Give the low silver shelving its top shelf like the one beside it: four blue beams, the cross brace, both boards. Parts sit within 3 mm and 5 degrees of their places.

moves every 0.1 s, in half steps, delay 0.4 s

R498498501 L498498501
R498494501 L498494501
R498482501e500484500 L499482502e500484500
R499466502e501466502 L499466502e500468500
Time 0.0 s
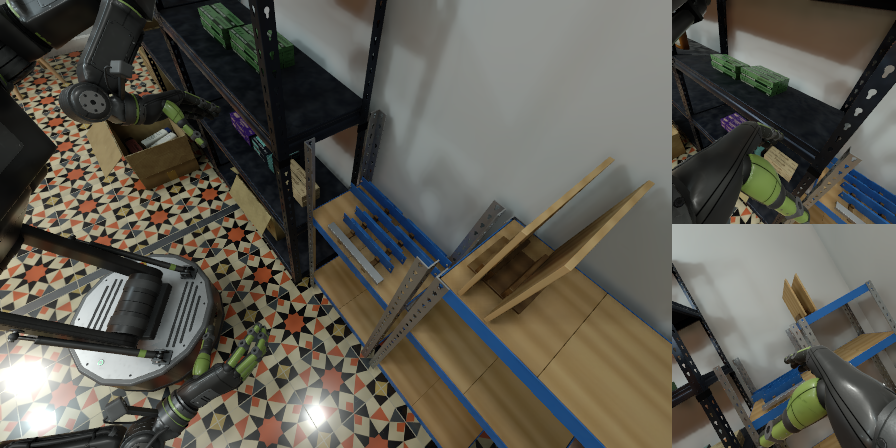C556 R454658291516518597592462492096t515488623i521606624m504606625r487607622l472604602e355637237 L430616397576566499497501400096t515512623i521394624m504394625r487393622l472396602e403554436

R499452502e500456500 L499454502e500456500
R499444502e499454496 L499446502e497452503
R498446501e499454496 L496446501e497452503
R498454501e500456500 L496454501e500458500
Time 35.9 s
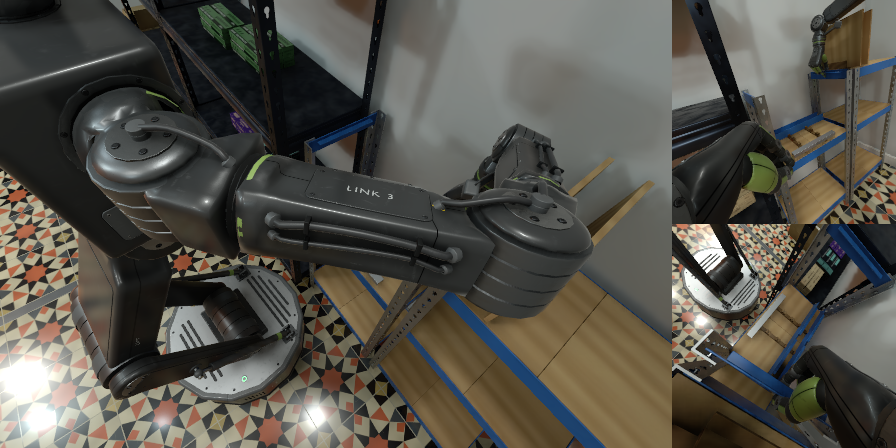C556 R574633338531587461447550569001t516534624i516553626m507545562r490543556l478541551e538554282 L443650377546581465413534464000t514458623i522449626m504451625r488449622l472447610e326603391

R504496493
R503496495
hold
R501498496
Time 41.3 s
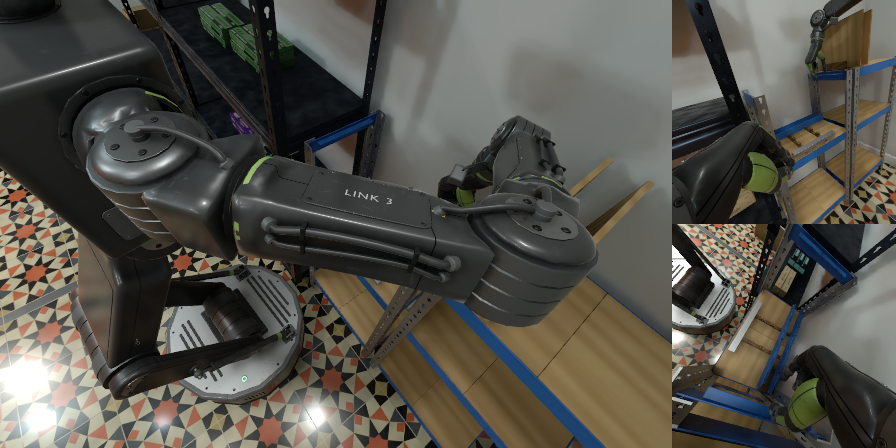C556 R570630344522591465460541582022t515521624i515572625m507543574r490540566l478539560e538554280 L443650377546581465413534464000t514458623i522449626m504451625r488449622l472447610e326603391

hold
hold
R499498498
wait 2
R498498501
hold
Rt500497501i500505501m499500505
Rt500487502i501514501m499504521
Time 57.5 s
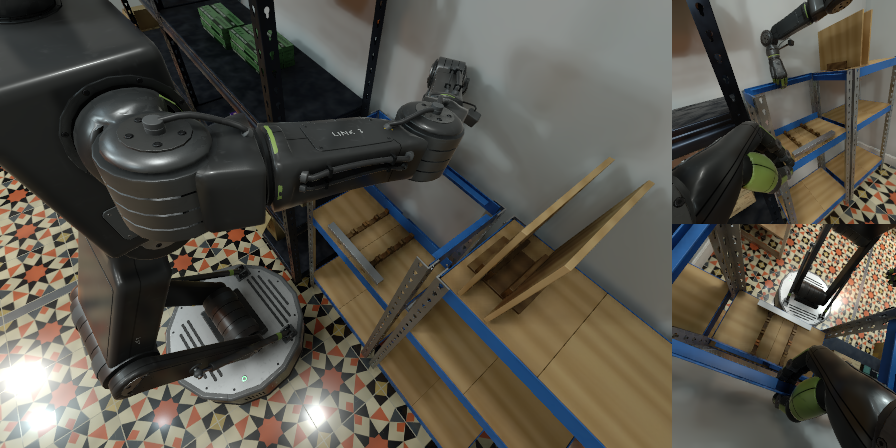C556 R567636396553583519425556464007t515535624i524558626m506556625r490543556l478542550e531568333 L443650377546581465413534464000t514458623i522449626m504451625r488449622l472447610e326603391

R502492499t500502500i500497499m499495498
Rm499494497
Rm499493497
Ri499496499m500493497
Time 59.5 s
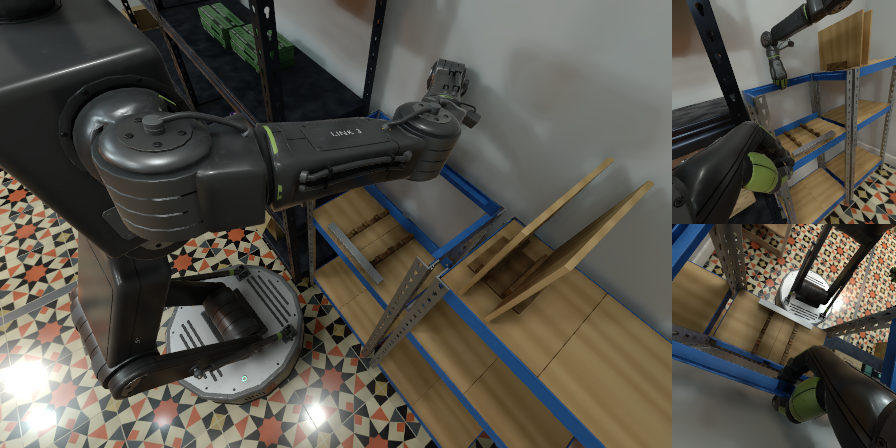C556 R568638396553583519426556463010t514533624i523558625m505557624r490543556l478542550e531569334 L443650377546581465413534464000t514458623i522449626m504451625r488449622l472447610e326603391

Ri500501500
Rt501504499i500501500
hold
hold
Rt501505499m500492497
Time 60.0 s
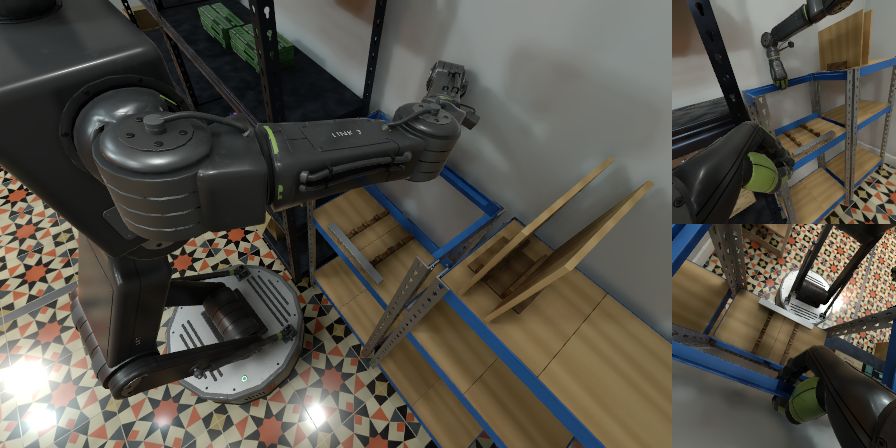C556 R568639396553583519426556463010t515533624i523560626m506557624r490543556l478542550e531570333 L443650377546581465413534464000t514458623i522449626m504451625r488449622l472447610e326603391

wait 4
Rm499493496
hold
hold
Ri500501500
R497498497t501492500i500513500m499508498r500499502l500499501
R496500495t500489500m499511499r500498506l501498505
R494500493t500488500m499513500r500498504l501498504
R492498494m500509503r500497504l501499506
R493496496t500497501r500498504
R495494495m501502502l500499504
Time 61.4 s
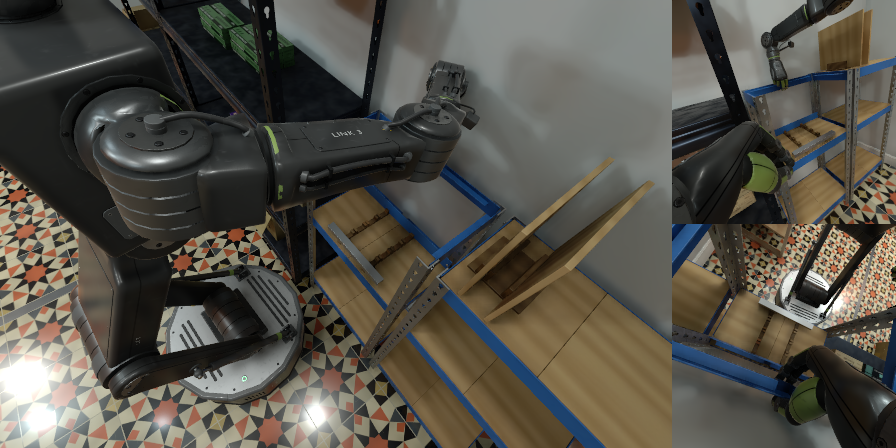C556 R568639396553583519426556464019t516530624i524567626m506560622r490543557l478541551e531570333 L443650377546581465413534464000t514458623i522449626m504451625r488449622l472447610e326603391

R497488497r500500502l500500502
R497482497r500501502
R497474497
R497468497
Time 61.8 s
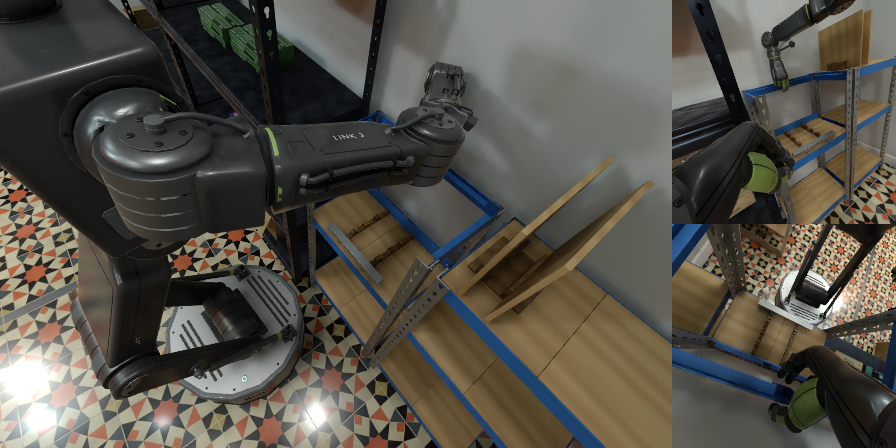C556 R566639395553582519426557464037t515521624i524573626m506572625r490539563l479540558e532570331 L443650377546581465413534464000t514458623i522449626m504451625r488449622l472447610e326603391

R495464495
R487462491501502502500e510476485
R467456480500510506500
R447454474498522513500
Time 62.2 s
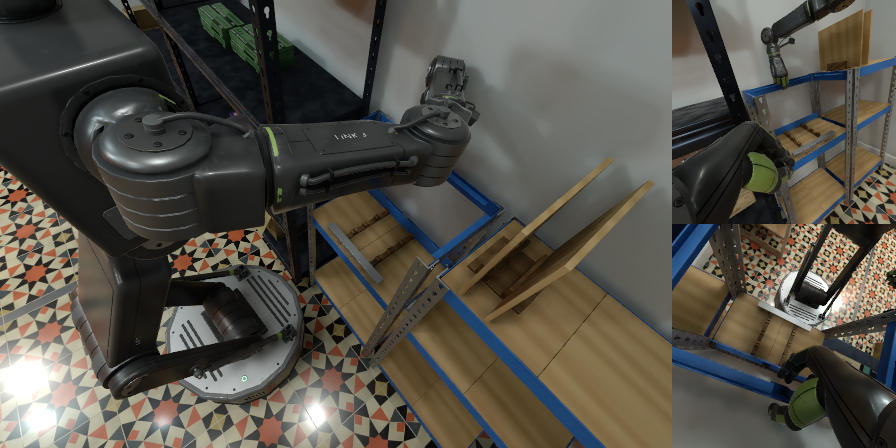C556 R566634395553582519426557464037t515521625i524573626m506573626r490540566l478539559e533568330 L443650377546581465413534464000t514458623i522449626m504451625r488449622l472447610e326603391

R444466479499534519500
R451484487500542523500
R460496493502548522500
R471502494504550520500
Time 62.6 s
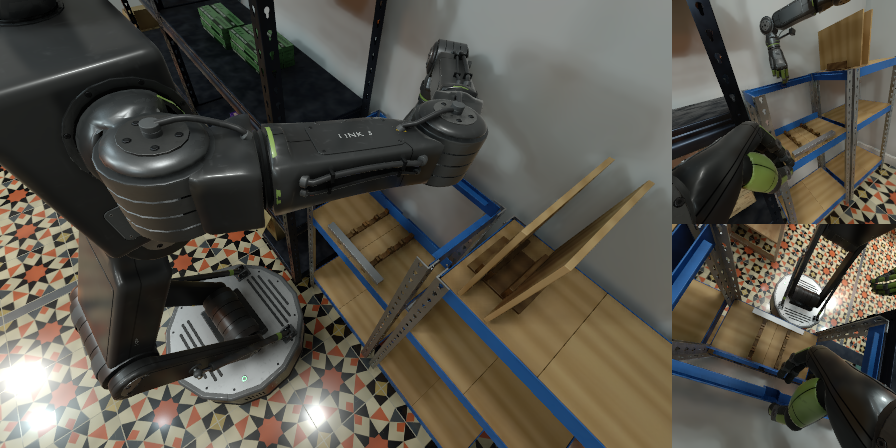C556 R561626392552584516422554468037t515521625i524573626m506573626r490540566l478539559e535563326 L443650377546581465413534464000t514458623i522449626m504451625r488449622l472447610e326603391

R477506494504550515500
R481506493506552513500e506506471
R483506492505552511500
R483504492505552511500
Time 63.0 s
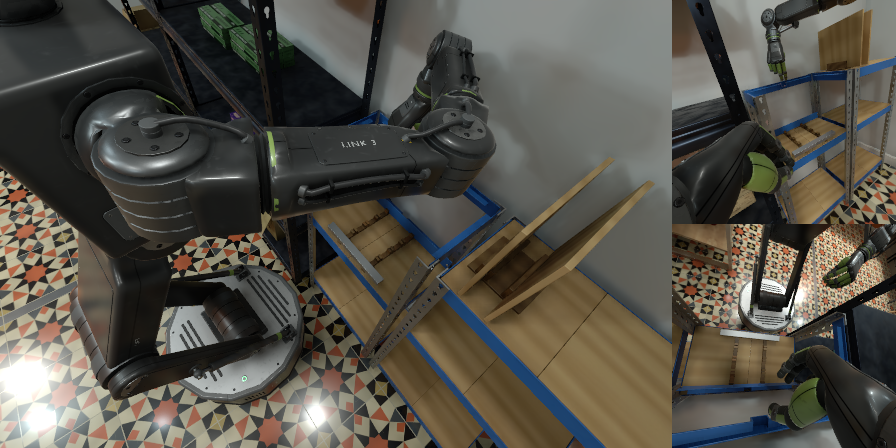C556 R551623389541591502409541497037t515521625i524573626m506573626r490540566l478539559e536564322 L443650377546581465413534464000t514458623i522449626m504451625r488449622l472447610e326603391

R481506493505550511500
R483508492507550510500
R485510492507552510500
R487514491509552510500
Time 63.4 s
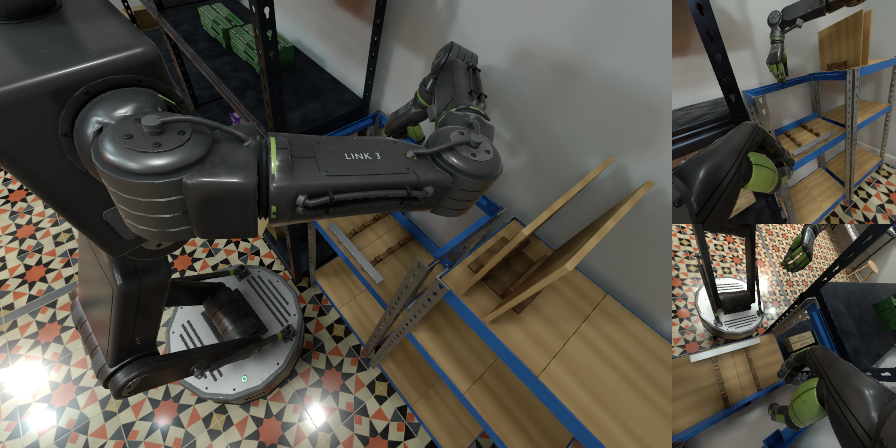C556 R546625388531595491411532534037t515521625i524573626m506573626r490540566l478539559e537566316 L443650377546581465413534464000t514458623i522449626m504451625r488449622l472447610e326603391

R490520493511552509500
R493526491512550507500e500508450
R495530491514550504500e498510451
R498534492514550504500
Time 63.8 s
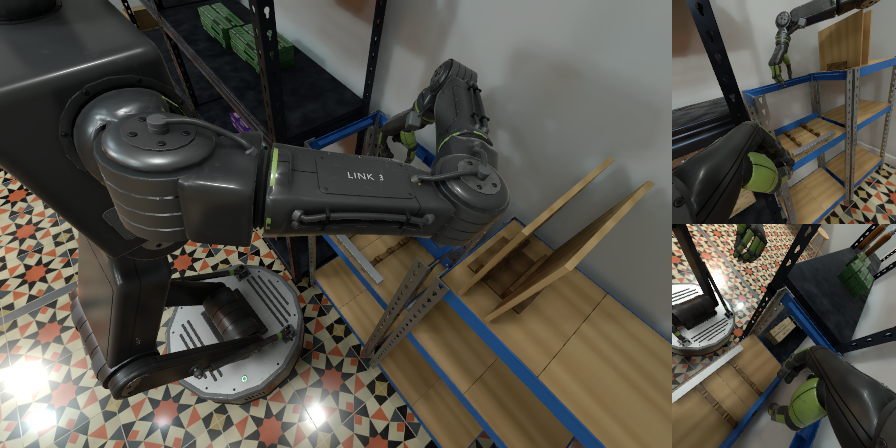C556 R543628386519597487429523567037t515521625i524573626m506573626r490540566l478539559e538569307 L443650377546581465413534464000t514458623i522449626m504451625r488449622l472447610e326603391

R500540492516552504500
R504544493515552502500
R504544493517550501500
R502544493516550499500
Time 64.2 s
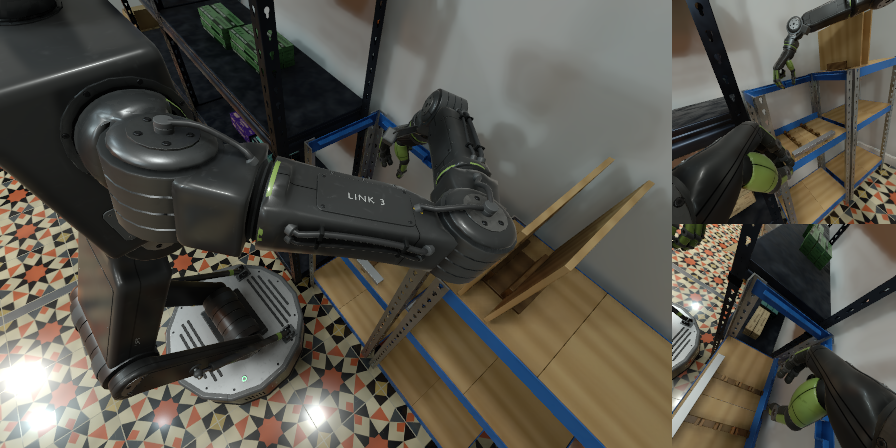C556 R541634385510599491459513590037t515521625i524573626m506573626r490540566l478539559e538572296 L443650377546581465413534464000t514458623i522449626m504451625r488449622l472447610e326603391

R502546491516550499500
R500544494517550501500
R505546495515552502500
R510548499515552500500
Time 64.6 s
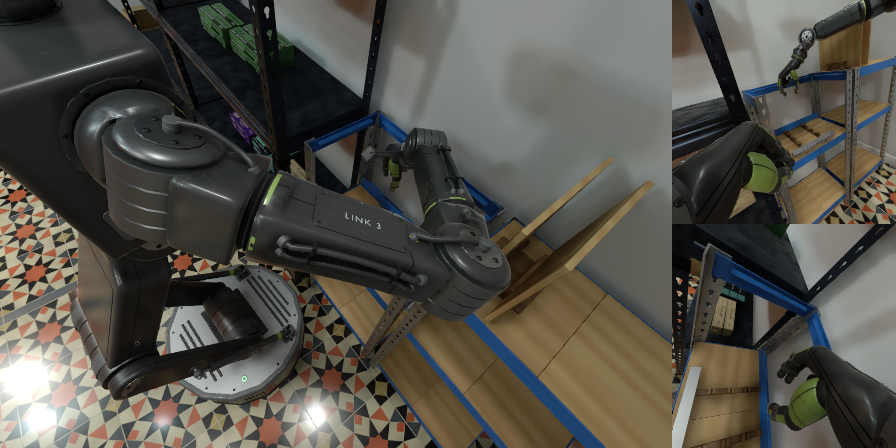C556 R542644383506600500497500600037t515521625i524573626m506573626r490540566l478539559e536577287 L443650377546581465413534464000t514458623i522449626m504451625r488449622l472447610e326603391

R521552507513552496500
R531556514511552495500
R541560521509554493500
R549562526509554493500
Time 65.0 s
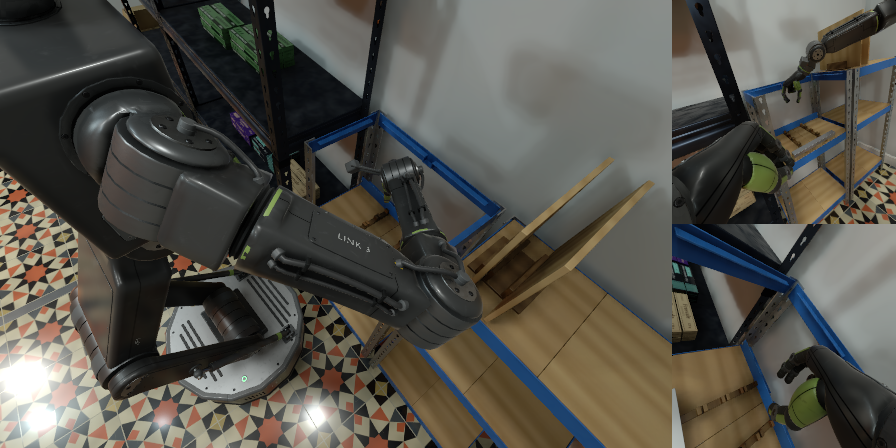C556 R543654382507599509534489593037t515521625i524573626m506573626r490540566l478539559e531586282 L443650377546581465413534464000t514458623i522449626m504451625r488449622l472447610e326603391

R552564529506554492500e456560571
R550564529504550493500
R541562526503536495500
R533558522501520498500
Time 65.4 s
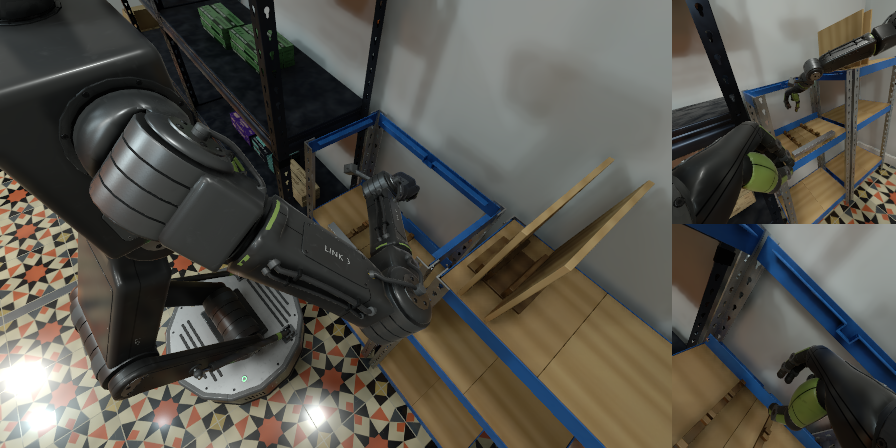C556 R550667386515598513567480572037t515521625i524573626m506573626r490540566l478539559e523603286 L443650377546581465413534464000t514458623i522449626m504451625r488449622l472447610e326603391

R523544516501508498500
R515528510
R509516504
R505506503
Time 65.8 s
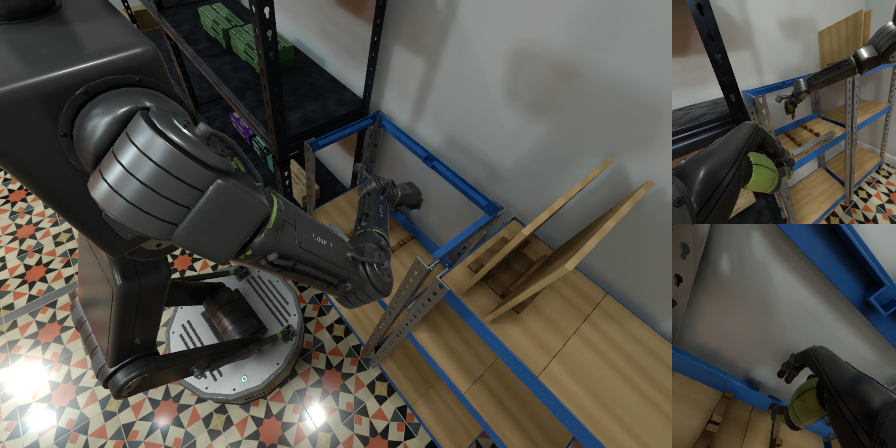C556 R560682391522597510584476548037t515521625i524573626m506573626r490540566l478539559e514614302 L443650377546581465413534464000t514458623i522449626m504451625r488449622l472447610e326603391

hold
hold
hold
hold
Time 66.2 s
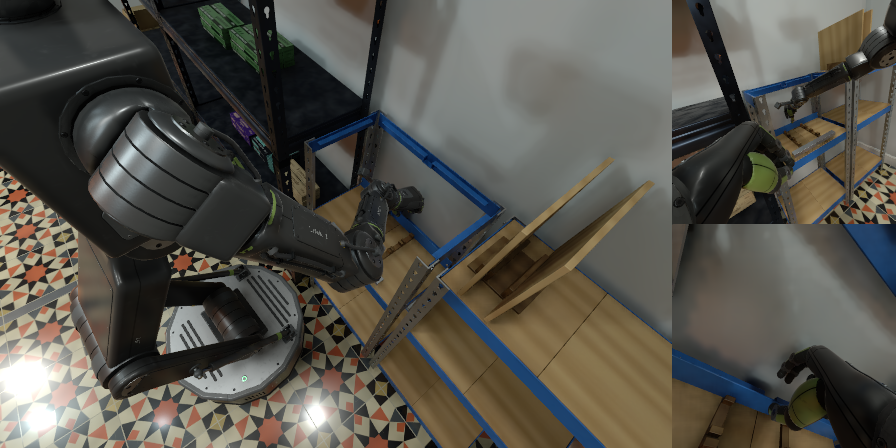C556 R563688393523597510585475546037t515521625i524573626m506573626r490540566l478539559e511615309 L443650377546581465413534464000t514458623i522449626m504451625r488449622l472447610e326603391

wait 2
R501498502
hold
Rm501502500
hold
R502502499t500506500i500494500m500496500
R505518496499500502500
R508538491499502504500t500503500i500499500m500499500
R506546492499502504500t500507498i500497499m500496499r500500499l501500499
R501546496t500501500i500499500m500499500r500500501l501500500
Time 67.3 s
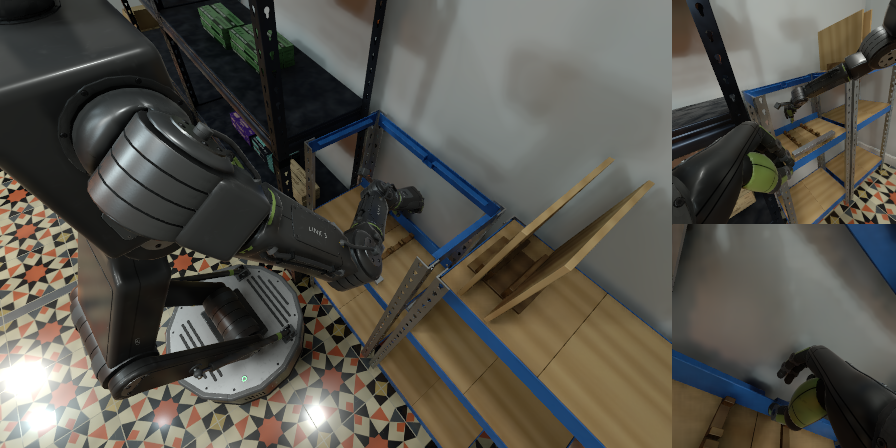C556 R563688394523597511585475546036t515521625i524573626m506572625r490540566l478539559e510616310 L443650377546581465413534464000t514458623i522449626m504451625r488449622l472447610e326603391

R500536500499500502500m500499500r500500501
R500526500497500503500
R500516500
R499508498
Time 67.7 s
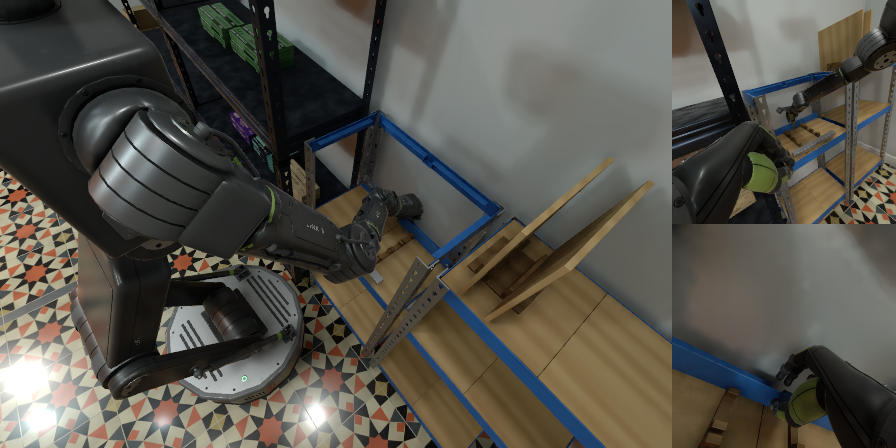C556 R564696392521597510586477545023t515529624i524567625m506567625r490540565l479539559e508616314 L443650377546581465413534464000t514458623i522449626m504451625r488449622l472447610e326603391

hold
hold
R501502498499500502500t500506500i500494500m500495500
R501502498499500504500
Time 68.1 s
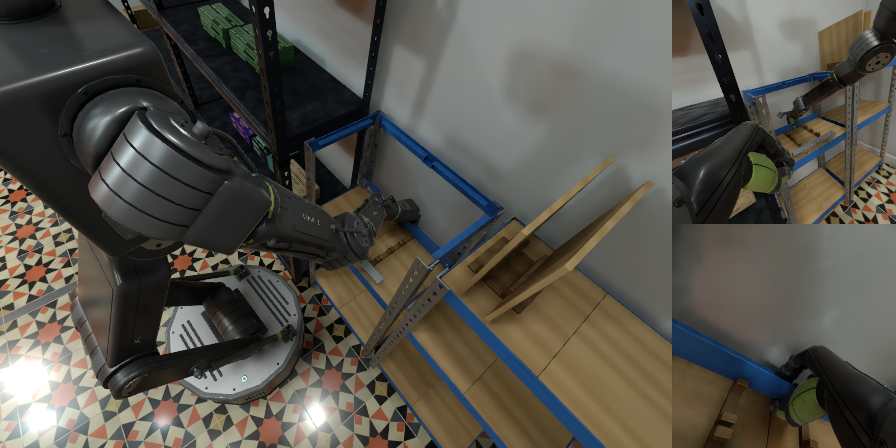C556 R564701393519598508586479546025t515527625i524567626m506566625r490540566l479539559e506617320 L443650377546581465413534464000t514458623i522449626m504451625r488449622l472447610e326603391

R501502498496500509500t500506500i500494500m500495500
R502502499495500512500t500500499i500494500m500495500
R502502499493500512500i500494500m500500499
R502502499493500512500i500493499m500501499
R499500498495500512500t500504499i500498499m500497499
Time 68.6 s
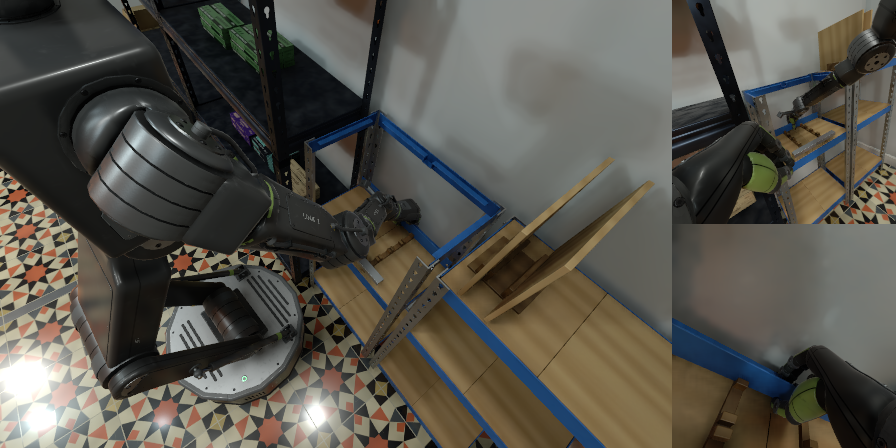C556 R564701392518598508587480546018t515530625i524563626m506563625r490540566l479539559e506616321 L443650377546581465413534464000t514458623i522449626m504451625r488449622l472447610e326603391

R499500498496500509500t500509498i499496498m500495499r500500499l500500499
R502498499498500507500t501512497i498495497m500494498r500500497l500500497
R500496500497500505500t501511497i499494498r500500497
Rr500500497l501500497
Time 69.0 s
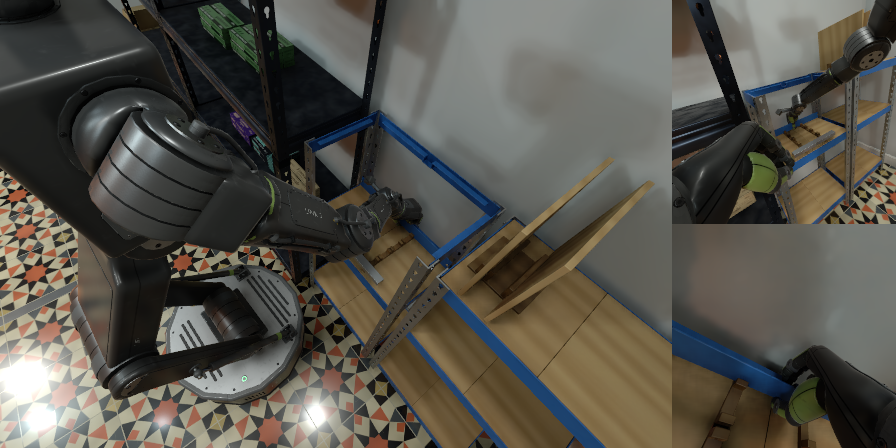C556 R564701392510599503588490546015t515530624i524558626m506561625r490540565l479539559e508614323 L443650377546581465413534464000t514458623i522449626m504451625r488449622l472447610e326603391

R500492500r500500497
Rr500500497l500500498
Rr500500497l500500498
R500496500t501510497r500501497l500500498
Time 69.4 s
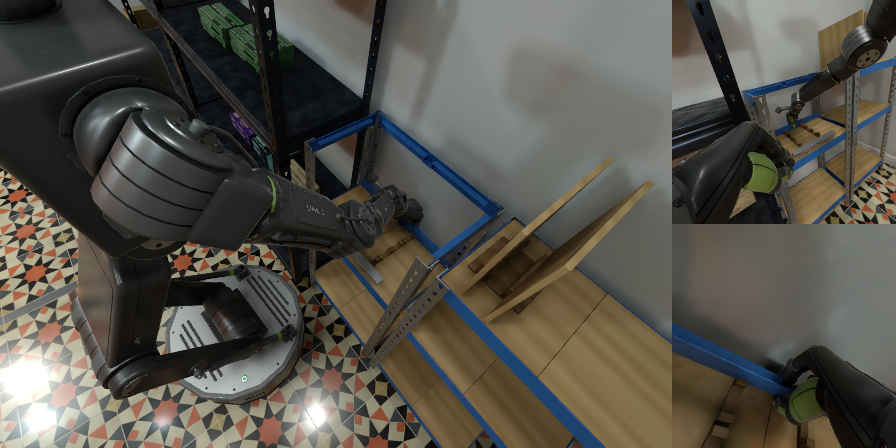C556 R564702392504600500589496546008t515534623i523556625m506557624r490540563l479540557e508613324 L443650377546581465413534464000t514458623i522449626m504451625r488449622l472447610e326603391

hold
Rl500501498
R500492500502500501500
R500486500r499501499
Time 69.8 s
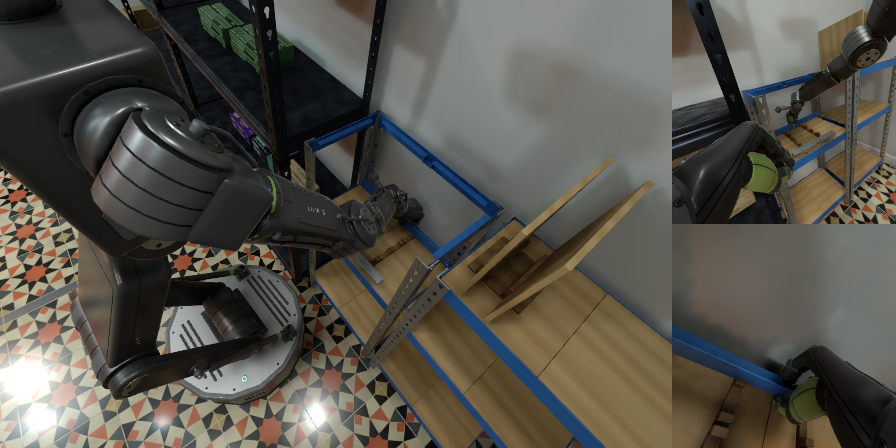C556 R564701392504600500589497546008t515534624i524556625m506557624r490540559l479540554e509613324 L443650377546581465413534464000t514458623i522449626m504451625r488449622l472447610e326603391

R499482498501500504500
R501478498500500508500r500501499l500501499
R501476498499500511500e521486488
R499474496498500513500
R494464493497498520500i498494498r499502499
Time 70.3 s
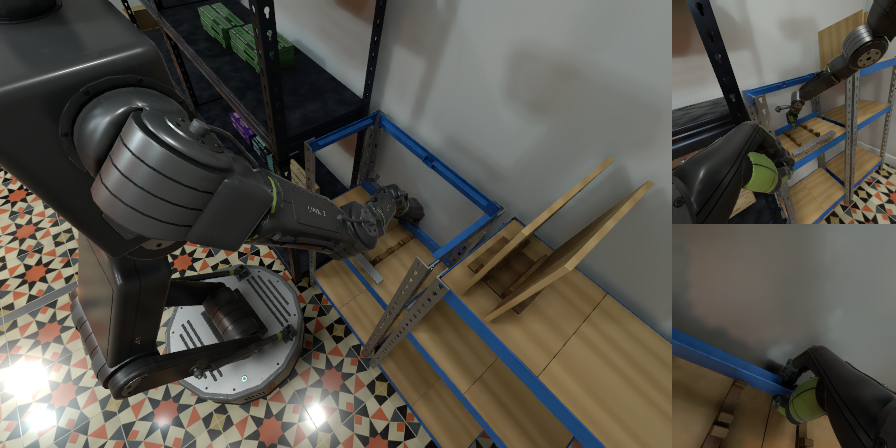C556 R564700392503600501589497546008t515534624i524556625m506557624r490541557l478541552e509613323 L443650377546581465413534464000t514458623i522449626m504451625r488449622l472447610e326603391

R484454486496498524500m500498500
R457458465493500521500t502507498
R428460446492500517500i499493498
R420450438494500514500m499498499
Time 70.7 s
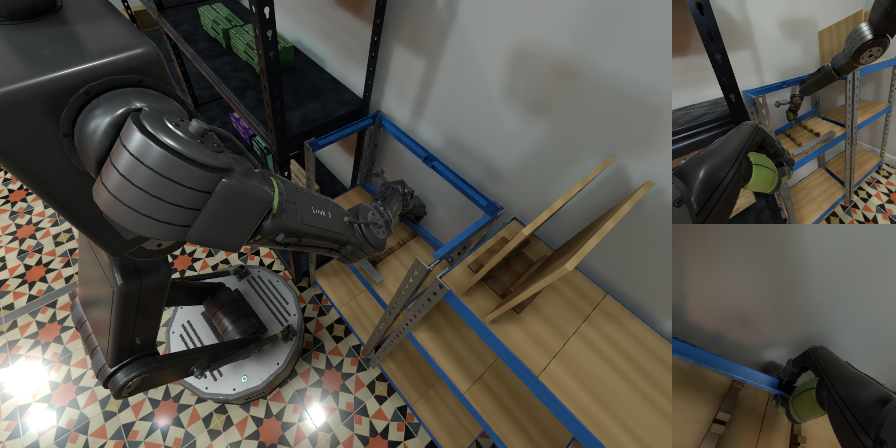C556 R564697392495600500589504546006t515535623i524556625m506556623r490542556l478542551e513611320 L443650377546581465413534464000t514458623i522449626m504451625r488449622l472447610e326603391

R426436444493500512500t502507498m499497499e516486418
R429430448493500512500e518478431
R429428448491500513500e513478438
R436422452493500510500e512476449
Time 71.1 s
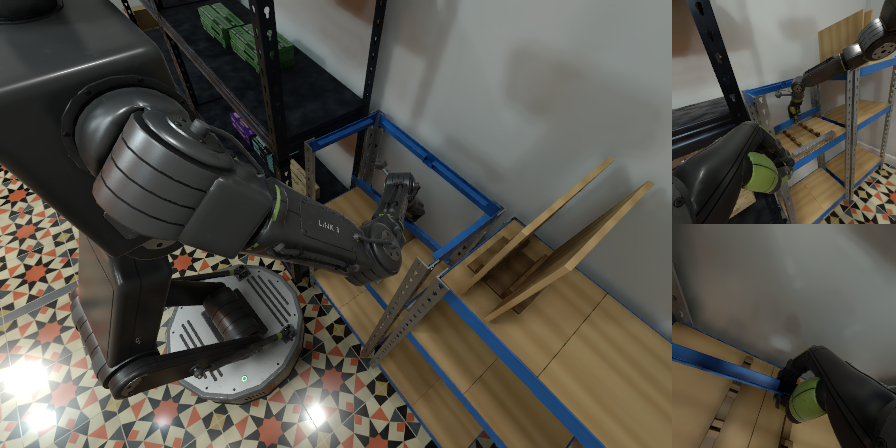C556 R554688385481598496587519546004t515537623i524556625m506555624r489543556l478542551e517610307 L443650377546581465413534464000t514458623i522449626m504451625r488449622l472447610e326603391

R442416458492500509500e515474456
R458426468494500508500e513476471
R473440479e512480482
R484456488
